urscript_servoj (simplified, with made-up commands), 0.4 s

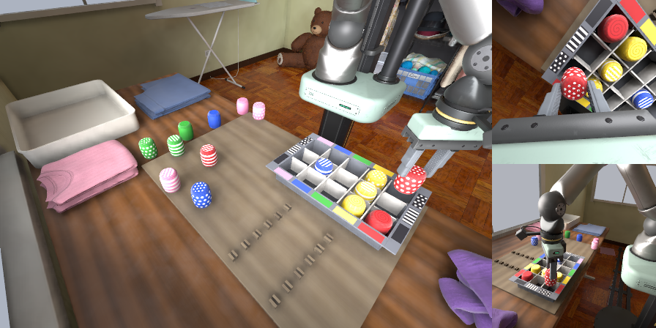R joints -22 38 36 101 -28 50 26, 388 390 126, 0 0 -100, 70 -71 0, 41. Torso joints 503. Camera 862 387 450, -49 -53 -69, -73 69 -1
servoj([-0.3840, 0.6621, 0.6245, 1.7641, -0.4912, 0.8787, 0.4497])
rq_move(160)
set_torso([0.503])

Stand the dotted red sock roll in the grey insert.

servoj([-0.4218, 0.7344, 0.5699, 1.7816, -0.5401, 0.7909, 0.4847])
rq_move(183)
